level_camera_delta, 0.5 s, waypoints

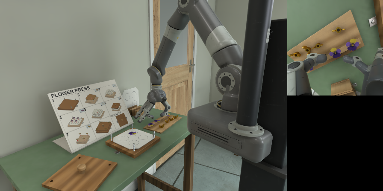R 67 433 1058, 0 100 0, -94 0 -35, 43, tips 0 -34 158, 30 122 159, 0 32 160, -30 125 157. Base. Camera 1279, -1 27 96, 100 3 0

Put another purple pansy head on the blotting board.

R498523500500499501500t500500500i500503497m500500500r500499501 B500500500
